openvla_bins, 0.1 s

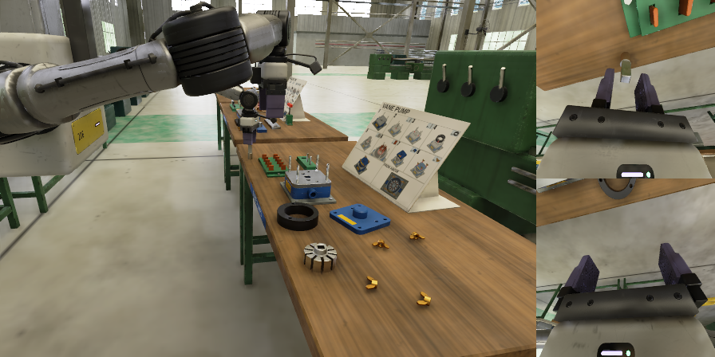R 6 -166 780, -2 93 36, 17 36 -92, 94. L -78 -162 1403, -2 93 36, -29 34 -90, 34. Camera 1256, 2 -93 -36

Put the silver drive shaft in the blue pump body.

128 128 128 128 128 128 255 128 132 130 128 128 128 93
